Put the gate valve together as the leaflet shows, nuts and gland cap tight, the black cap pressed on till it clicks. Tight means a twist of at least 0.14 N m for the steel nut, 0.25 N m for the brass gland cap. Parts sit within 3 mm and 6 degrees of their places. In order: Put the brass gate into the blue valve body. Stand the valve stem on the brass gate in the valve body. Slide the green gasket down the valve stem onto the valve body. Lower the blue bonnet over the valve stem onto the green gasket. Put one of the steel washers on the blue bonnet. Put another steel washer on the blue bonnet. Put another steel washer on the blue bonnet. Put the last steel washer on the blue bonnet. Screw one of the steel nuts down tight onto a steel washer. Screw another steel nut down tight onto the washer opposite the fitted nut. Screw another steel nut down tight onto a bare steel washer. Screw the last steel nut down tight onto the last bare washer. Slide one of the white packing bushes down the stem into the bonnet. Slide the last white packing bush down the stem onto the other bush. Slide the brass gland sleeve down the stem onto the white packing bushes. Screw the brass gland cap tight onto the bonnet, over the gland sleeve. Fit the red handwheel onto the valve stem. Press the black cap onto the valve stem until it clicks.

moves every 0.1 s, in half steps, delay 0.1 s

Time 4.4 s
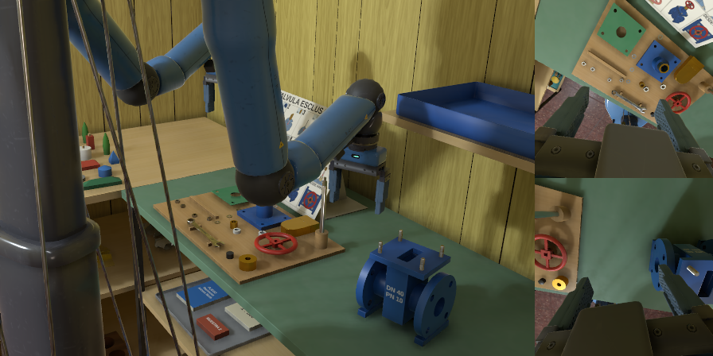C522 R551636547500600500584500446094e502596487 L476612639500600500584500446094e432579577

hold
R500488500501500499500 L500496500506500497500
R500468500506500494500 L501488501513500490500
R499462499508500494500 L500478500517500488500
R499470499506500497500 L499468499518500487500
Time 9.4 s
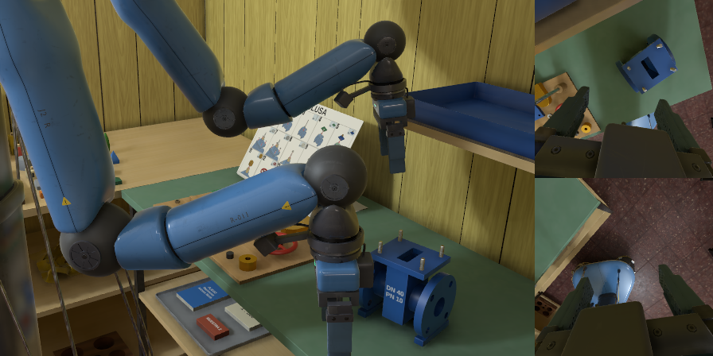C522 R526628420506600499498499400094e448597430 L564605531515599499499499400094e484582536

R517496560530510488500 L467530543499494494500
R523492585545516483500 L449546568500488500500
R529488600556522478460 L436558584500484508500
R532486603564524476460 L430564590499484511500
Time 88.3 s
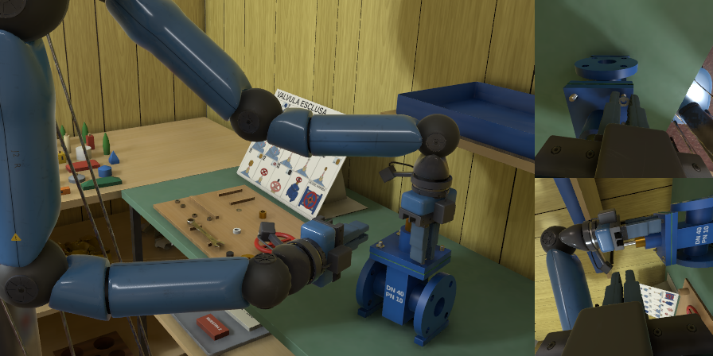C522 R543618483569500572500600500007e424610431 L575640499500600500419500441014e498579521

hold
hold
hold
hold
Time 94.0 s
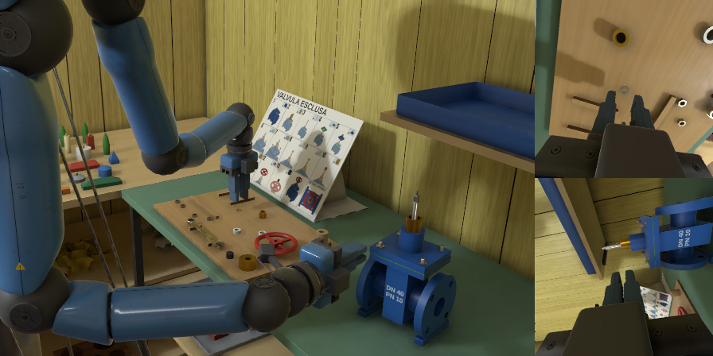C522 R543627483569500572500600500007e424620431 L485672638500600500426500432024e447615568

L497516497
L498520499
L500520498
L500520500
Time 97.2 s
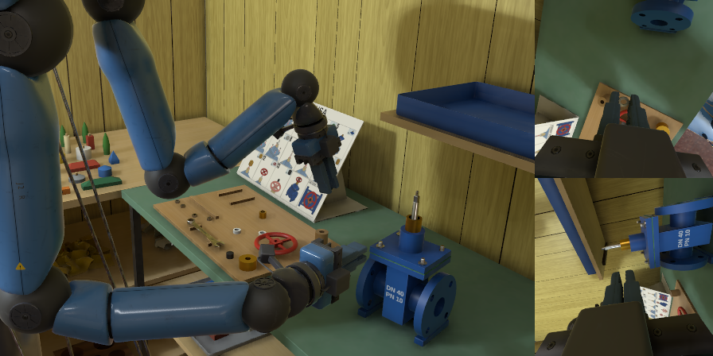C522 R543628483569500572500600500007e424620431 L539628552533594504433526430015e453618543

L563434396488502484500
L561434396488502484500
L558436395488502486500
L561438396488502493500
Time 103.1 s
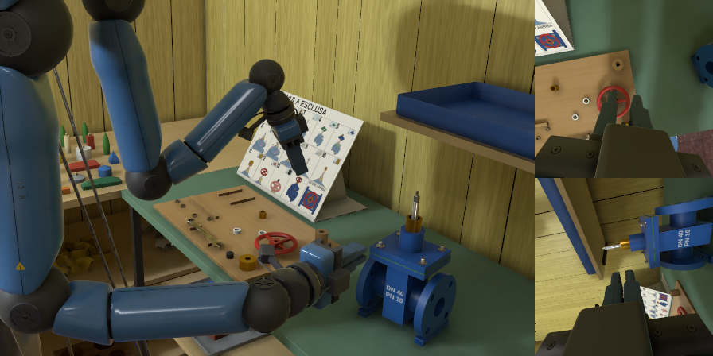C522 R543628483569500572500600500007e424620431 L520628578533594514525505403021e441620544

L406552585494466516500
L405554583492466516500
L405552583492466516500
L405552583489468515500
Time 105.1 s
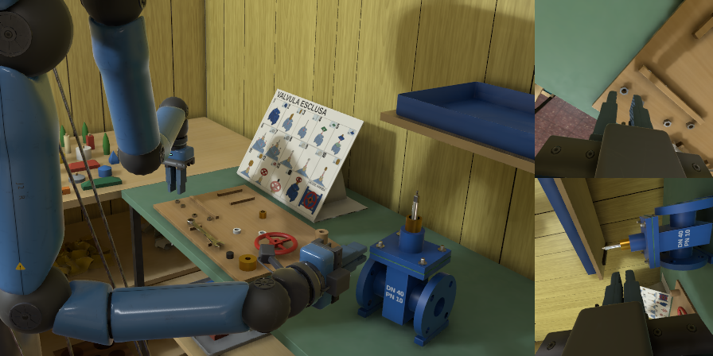C522 R543628483569500572500600500007e424620431 L441672648500600500589500454021e434616569

L500504500
L500516500
L500526502
L500526502
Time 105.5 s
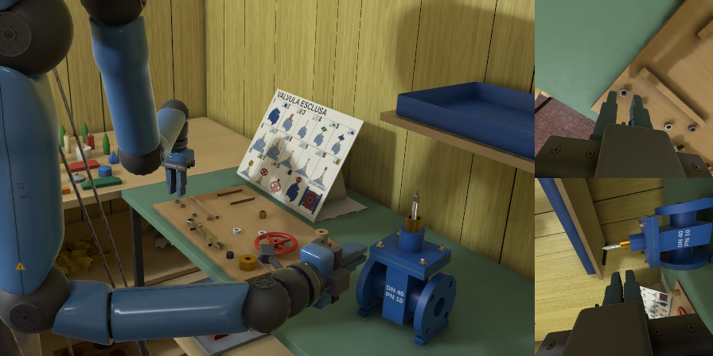C522 R543628483569500572500600500007e424620431 L441675649500600499589500454021e434616569

L500524500
L500520500
L500514500502500500489
L500506500
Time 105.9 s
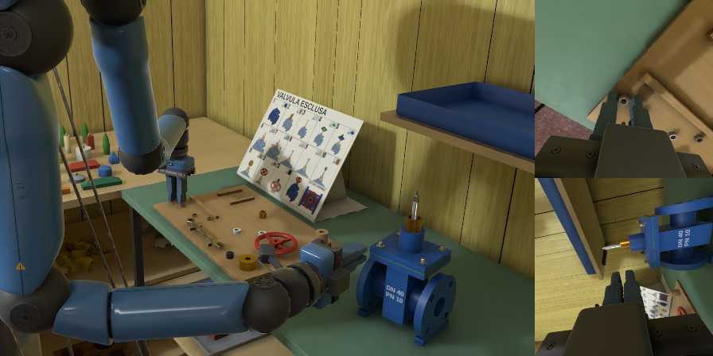C522 R543628483569500572500600500007e424620431 L441680649500600500589500454021e434616569

L500502498500500500500
hold
hold
L500498500500500500497
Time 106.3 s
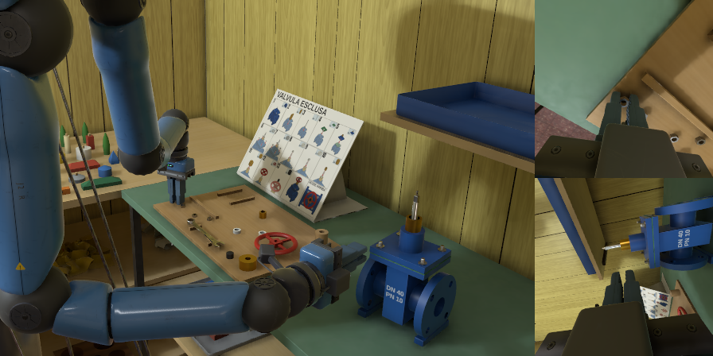C522 R543628483569500572500600500007e424620431 L441680649500600500589500454012e434616569

L502490500
L509470494500498500500
L525456477500494500500
L555462447500488500500
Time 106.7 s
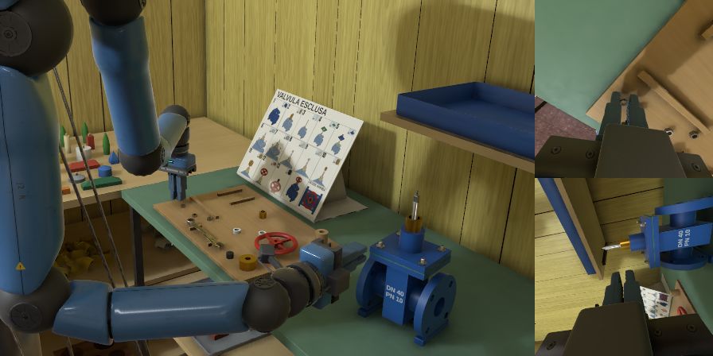C522 R543628483569500572500600500007e424620431 L444675647500600500590500456012e435617567

L580470424498482500500
L590474416498480500500
L592474413498478500500
L592472413498474500500
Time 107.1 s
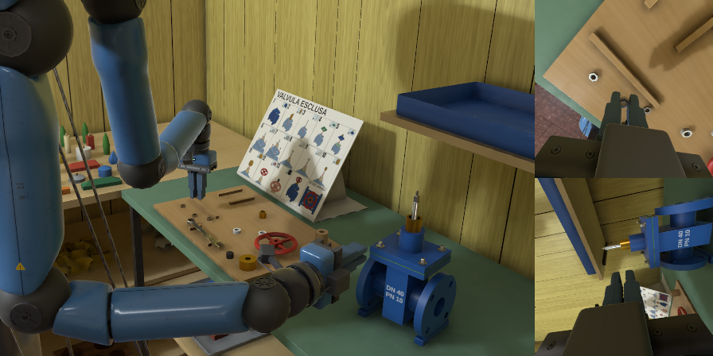C522 R543628483569500572500600500007e424620431 L463668629499600500595501470012e437619554

L592470413498474499500
L592470413498474499500
L592470413498472499500
L592468415498470499500
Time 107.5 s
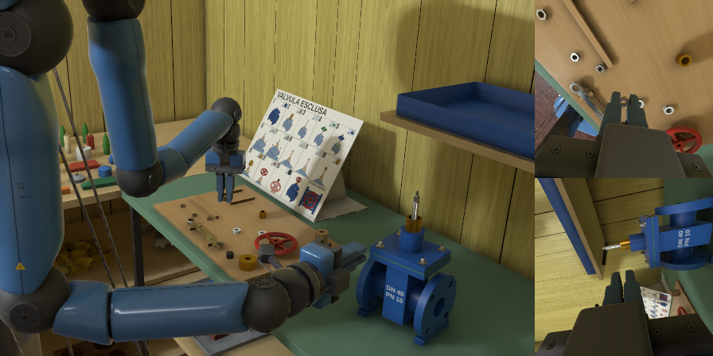C522 R543628483569500572500600500007e424620431 L482662610499600499599501490012e437620547

L592468415500470498500
L594468415502470493500
L594468415503470487500
L594468415501470487500
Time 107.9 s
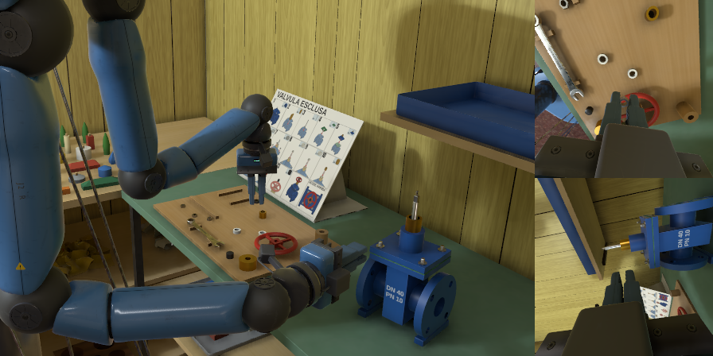C522 R543628483569500572500600500007e424620431 L503655592503600502599496513012e439620545

L596468414499470488500
L596468414495470489500
L596468414493472489500
L596468412494472491500
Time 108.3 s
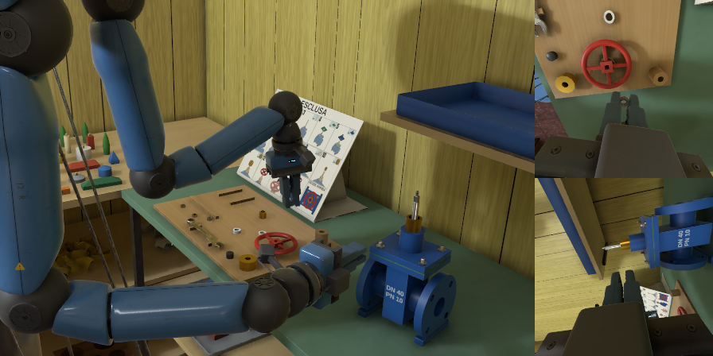C522 R543628483569500572500600500007e424620431 L521648576510600502594490532012e445620546

L594468413492472492500
L594468413490472492500
L596468412491474496500
L594470413492476500500
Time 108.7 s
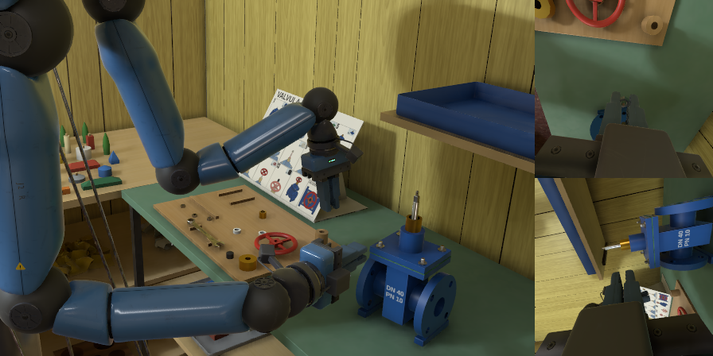C522 R543628483569500572500600500007e424620431 L544641554514599499584488553012e463615544

L592474413491476506500
L588482414493476512500
L581488420496480516500
L566496432498484515500
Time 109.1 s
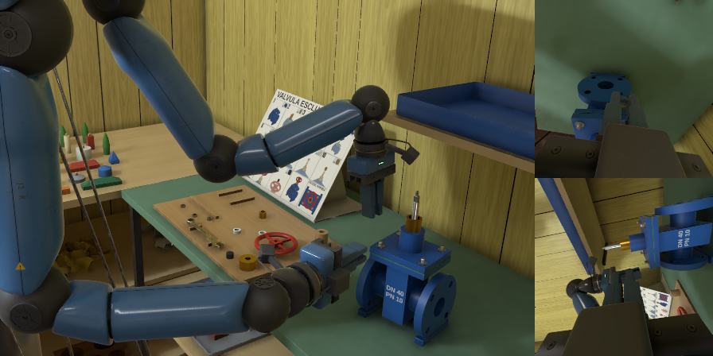C522 R543628483569500572500600500007e424620431 L563637536506600497574498567012e483605539

L551500448499488511500
L535504467497492505500
L520504481499496502500
hold
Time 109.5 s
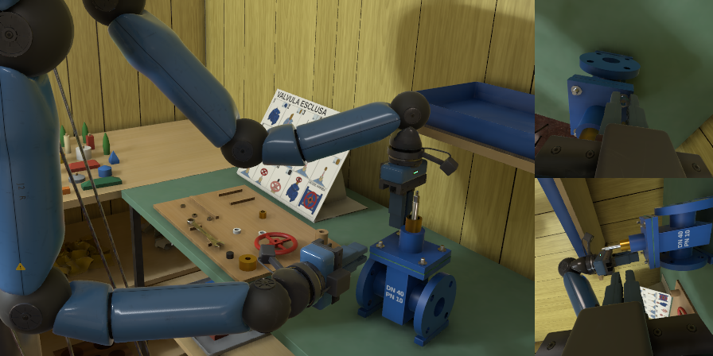C522 R543628482569500572500600500007e424620431 L570638528500600496569503572012e492598536

hold
L500498500500500498500
hold
L500500500
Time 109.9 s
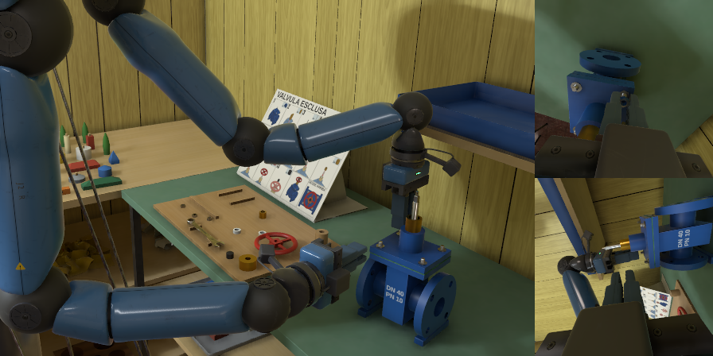C522 R543628483569500572500600500007e424620431 L571637528501600496569502572012e493597536

L500502500
L501506498
L501508498
L502508500
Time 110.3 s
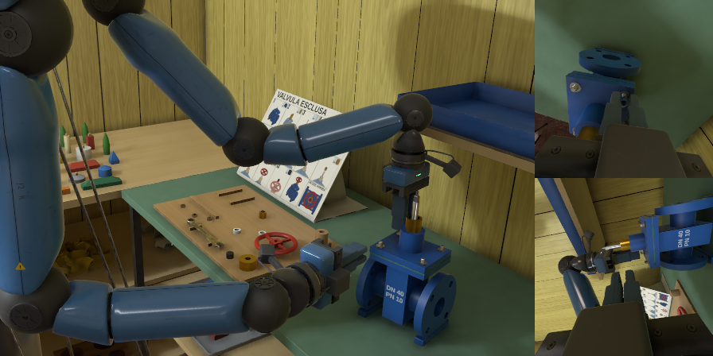C522 R543628483569500572500600500007e424620431 L571639527501600496569502572012e493597536

L500508500
L500508500
L500508500
L500504500
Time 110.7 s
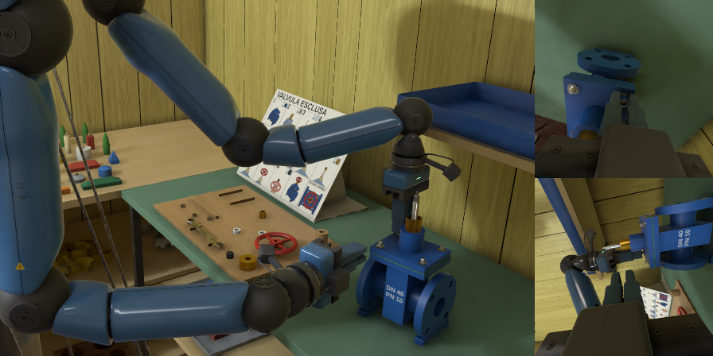C522 R543628483569500572500600500007e424620431 L571640528501600496569502572012e493597535

hold
hold
L500502500500548498500
L500500498501598496500
L500500498501616496500
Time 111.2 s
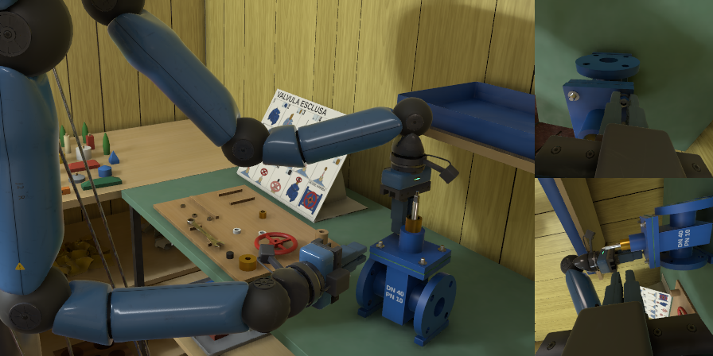C522 R543628483569500572500600500007e424620431 L571640527501600496585502553012e493597536

L500500498501616496500
L500500498501616496500
L500500500501616496500
L500500500501616496500
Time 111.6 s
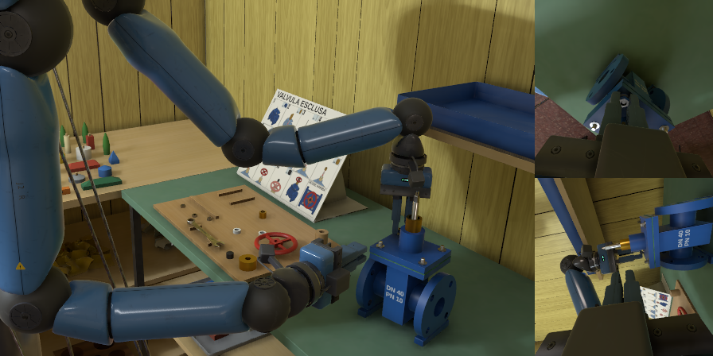C522 R543628483569500572500600500007e424620431 L571640527500600496595499468012e493597535

L500500500500616494500
L500500500500616494500
L500500500501616496500
L500500500501616496500
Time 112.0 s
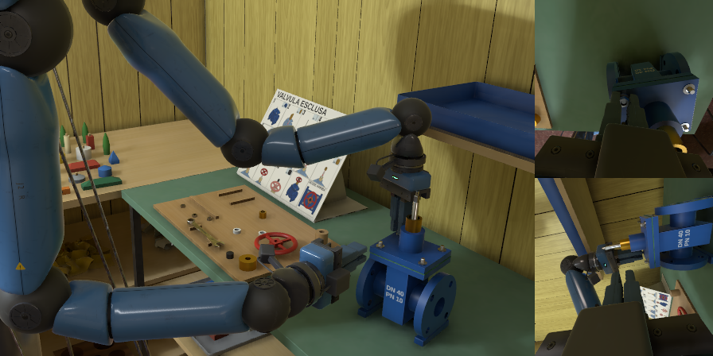C522 R543628483569500572500600500007e424620431 L571640528501600497535497406012e492598535

L500500500499616496500
L500500500499616496500
L500500500501614496500
L500500500500614494500
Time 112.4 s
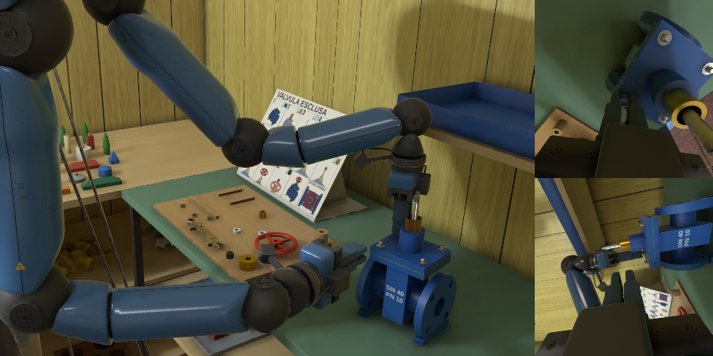C522 R543628483569500572500600500007e424620431 L571640528500600496441497419012e492597536

L500500500500616494500
L500500500501616496500
L500500500501616496500
L500500500501616496500
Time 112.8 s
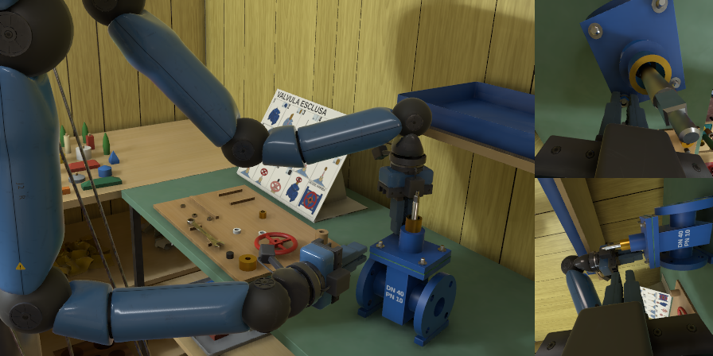C522 R543628483569500572500600500007e424620431 L571640528500600496401500483012e492598536

L500500500501616496500
L500500500500616494500
L500500498500616494500
L500500498501616496500
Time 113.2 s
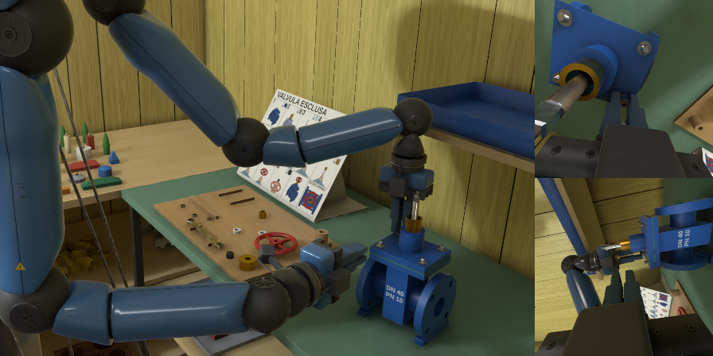C522 R543628483569500572500600500007e424620431 L571641528501600496432503574012e493597536

L500500498501608496507
L500500500499566496500
L500500500500522498500
hold
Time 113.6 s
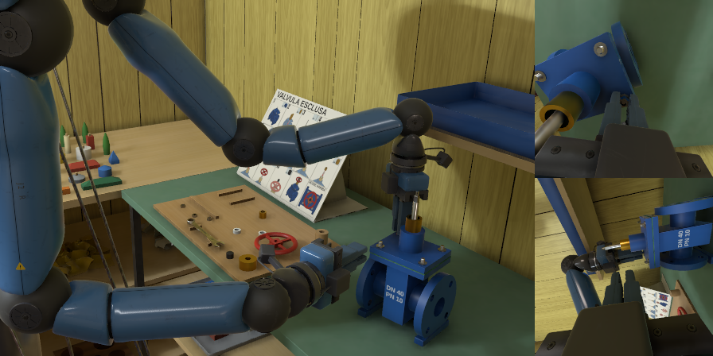C522 R543628483569500572500600500007e424620431 L571641528500600496478504597012e493597536

L500500500500500500500
hold
L500498500500492500500
L498496499500450502500
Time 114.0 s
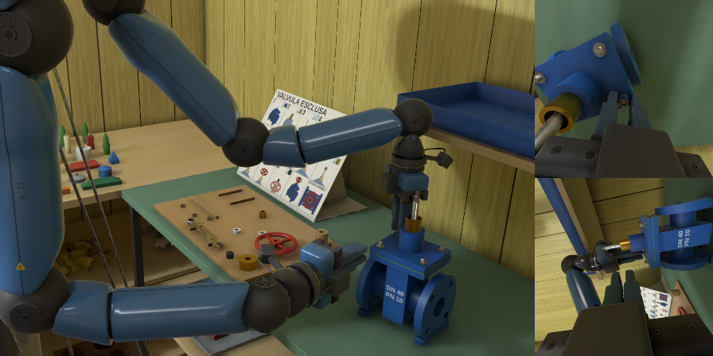C522 R543628483569500572500600500007e424620431 L571641528500600496477504597019e493597536

L498496499499406504500
L498498500499386504500
L500498500499384504500
L500500500499384504500
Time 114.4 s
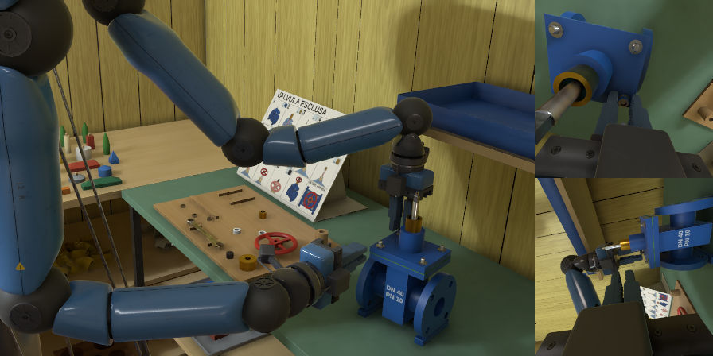C522 R543628483569500572500600500007e424620431 L571640528500600496420503560019e493597536

L500500500499382504500
L498500500499384504500
L500498500499384504500
L500498500499382504500
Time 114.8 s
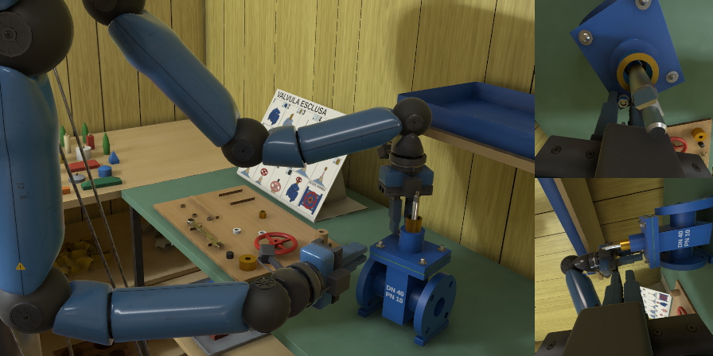C522 R543628483569500572500600500007e424620431 L571640528501600496403500476019e492598536

L500498500499382504500
L500500500499384504500
L500500500499384504500
L500500500499384504500
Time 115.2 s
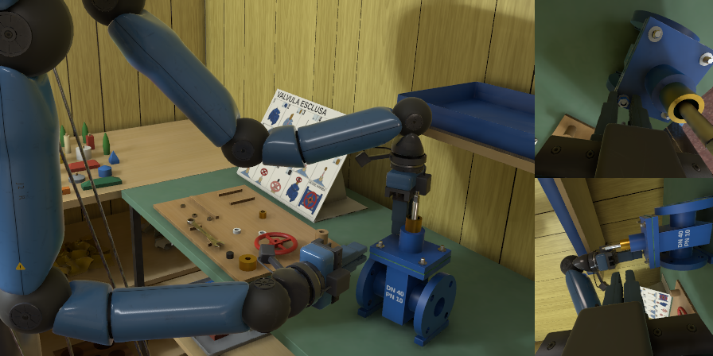C522 R543628483569500572500600500007e424620431 L571640528501600496469497405019e492597536

L500500500499384504500
L500498500497382505500
L498498499497382505500
L498500500499384504500
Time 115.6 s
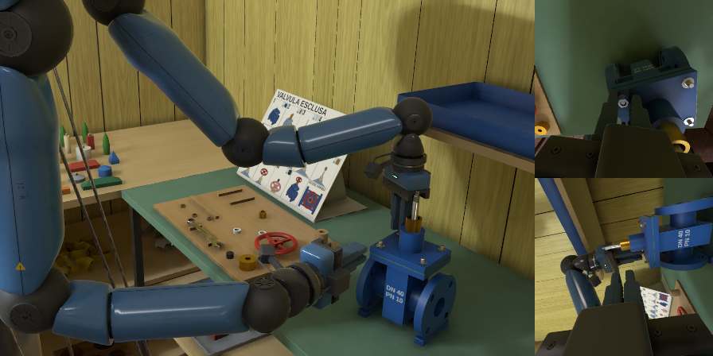C522 R543628483569500572500600500007e424620431 L571640528501600496545496411019e493597536

L500500500499384504500
L500500500499382504500
L500500500499382504500
L500500500499384504500
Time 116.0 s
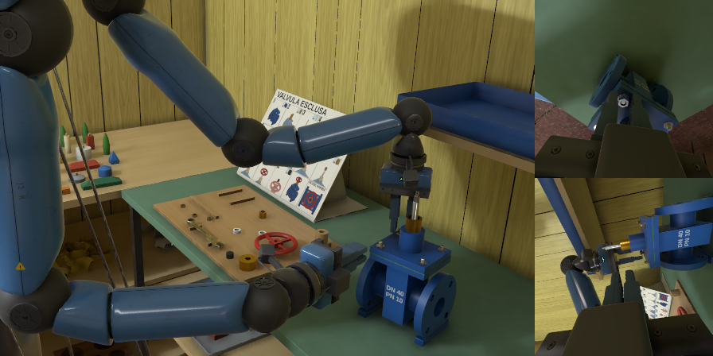C522 R543628483569500572500600500007e424620431 L571640528501600496599499490019e492597536

L500498500499386504491
L500498500499396504500
L498500500499414504500
L500500500500450502500
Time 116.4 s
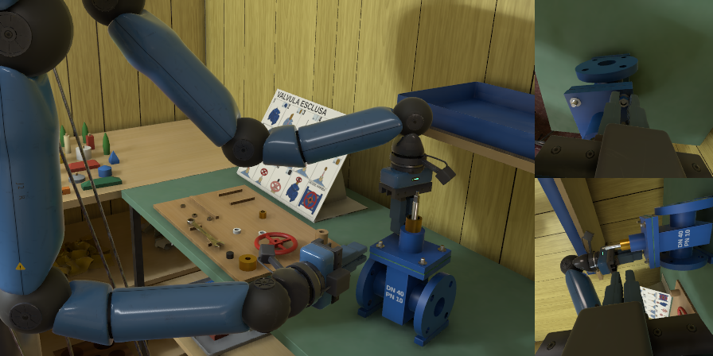C522 R543628483569500572500600500007e424620431 L571640528500600496583502556013e493597536

L500500500500482500497
hold
L500500500500500500497
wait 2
L500500500500550498500
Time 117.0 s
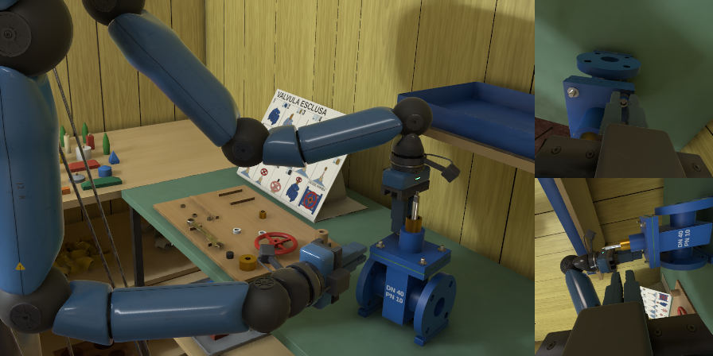C522 R543628483569500572500600500007e424620431 L571640528500600496573502568012e493597536

L500500500501598496500
L500500500501612496500
L500500500501614496500
L500500500501614496500
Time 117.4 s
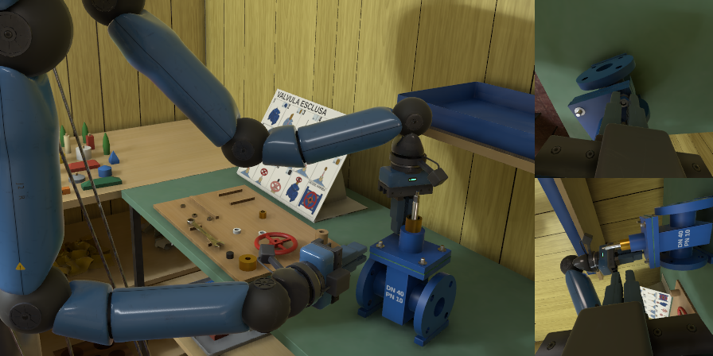C522 R543628483569500572500600500007e424620431 L571640528500600496599500517012e493597536

L500500500501614496500
L500500500501614496500
L500500500501614496500
L500500500501616496500
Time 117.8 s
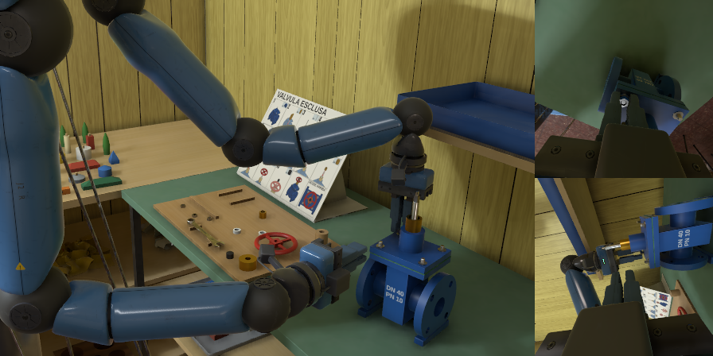C522 R543628483569500572500600500007e424620431 L571640528500600496569497428012e493597535

L500500500501614496500
L500500500499614496500
L500500500499616496500
L500500500500614494500
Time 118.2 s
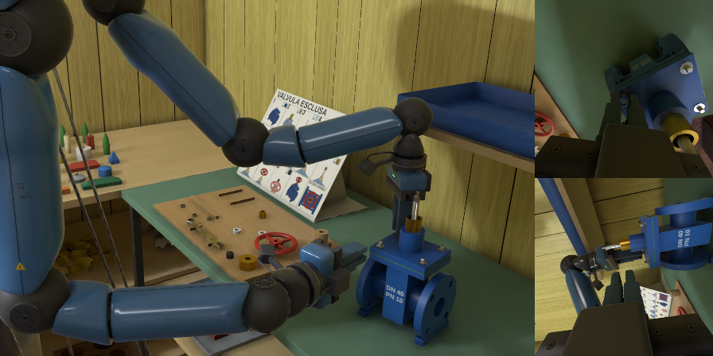C522 R543628483569500572500600500007e424620431 L571640528500600496500496400012e493597536

L500500500500614494500
L500500500501614496500
L500500500501614496500
L500500500501614496500
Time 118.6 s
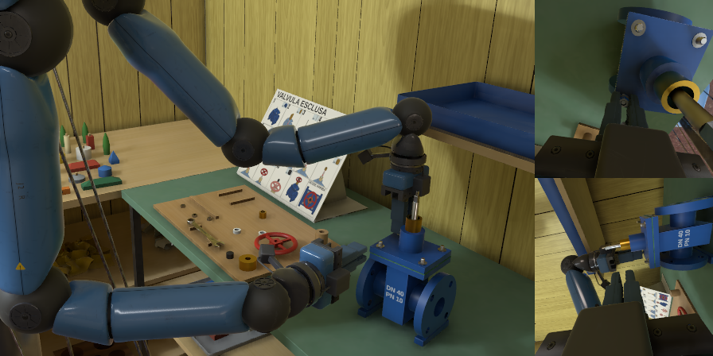C522 R543628483569500572500600500007e424620431 L571640528500600496423498436012e493597536

L500500500501616496500
L500500498501616496500
L500500498500614494500
L500500498500614494500
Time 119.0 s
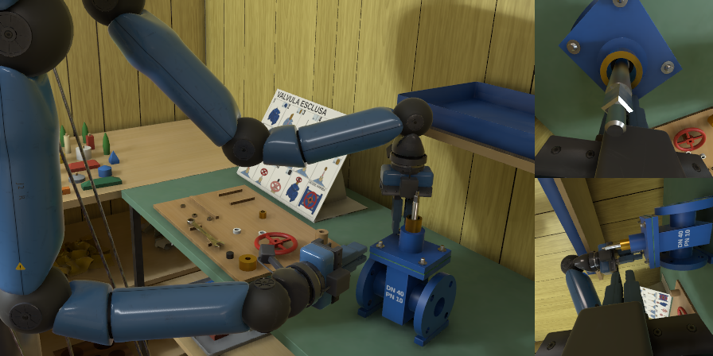C522 R543628483569500572500600500007e424620431 L571640528500600496402501518012e493597536

L500500500501614496500
L500500500501614496500
L500500500501606496507
L500500500499566496500
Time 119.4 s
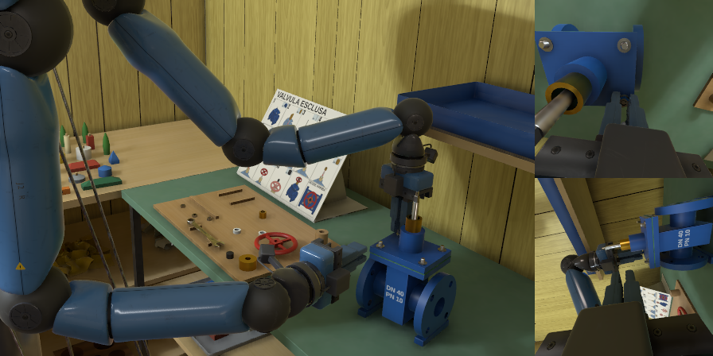C522 R543628483569500572500600500007e424620431 L571640528500600497450503587012e493597536

L500500498500524498500
hold
hold
hold
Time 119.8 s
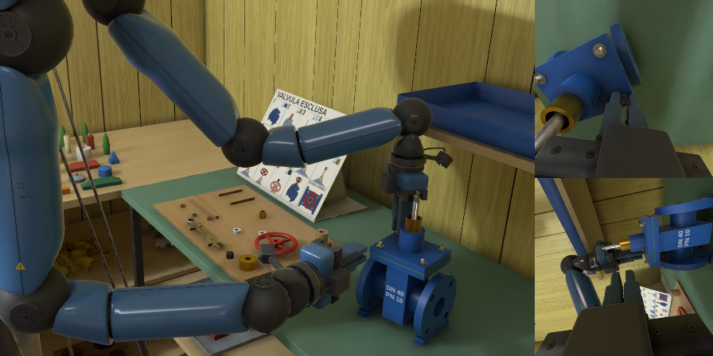C522 R543628483569500572500600500007e424620431 L571640528501600497478503598012e493597535

hold
hold
L500498502500490500500
L499498502499450502500
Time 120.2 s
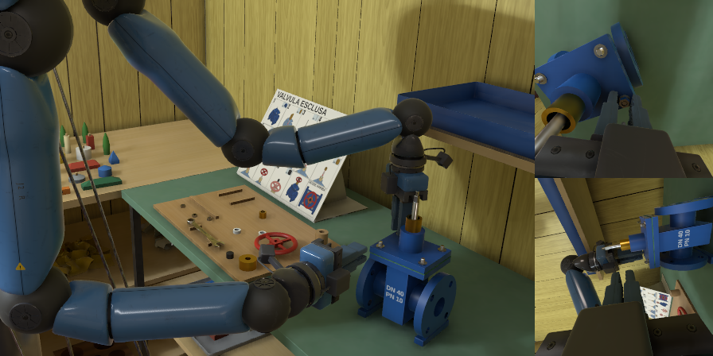C522 R543628483569500572500600500007e424620431 L571641527501600496478504597019e492597535

L498498500499408504500
L500500500499388504500
L500500500499384504500
L500500500499382504500
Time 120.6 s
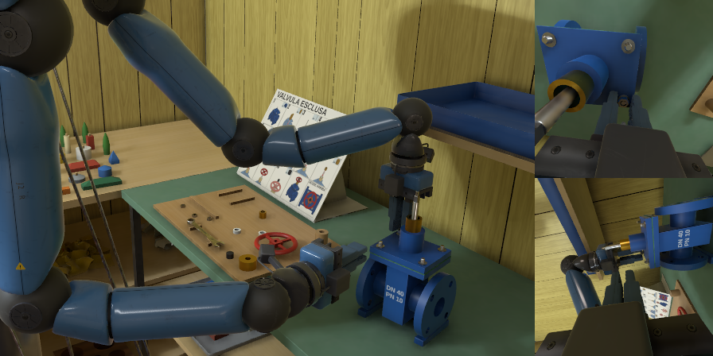C522 R543628483569500572500600500007e424620431 L571640528500600496428503569019e493597536

L500500500499382504500
L500500500499384504500
L500498500499384504500
L500498500499384504500
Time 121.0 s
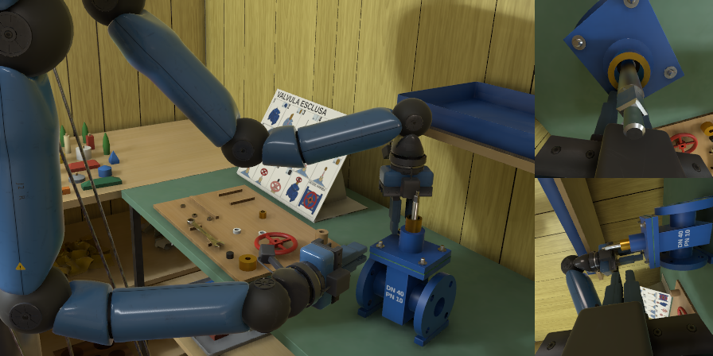C522 R543628483569500572500600500007e424620431 L571641528501600496403500476019e492598536

L500500500499382504500
L500500500499382504500
L498500500500384506500
L498498500499384504500
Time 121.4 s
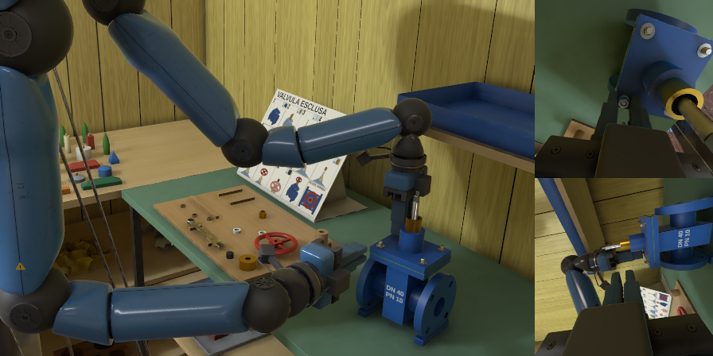C522 R543628483569500572500600500007e424620431 L571640528501600496448497414019e492598536

L500498500499384504500
L500500498497382505500
L500500500499382504500
L500500500499382504500
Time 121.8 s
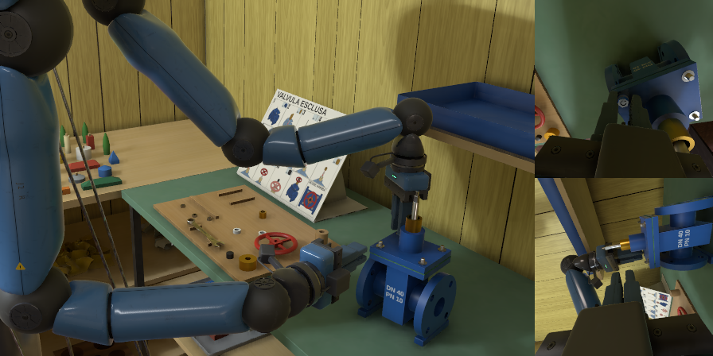C522 R543628483569500572500600500007e424620431 L571640528500600496534496406019e493597536

L500498500499384504500
L498500500499384504500
L498500500499384504500
L500500500499382504500
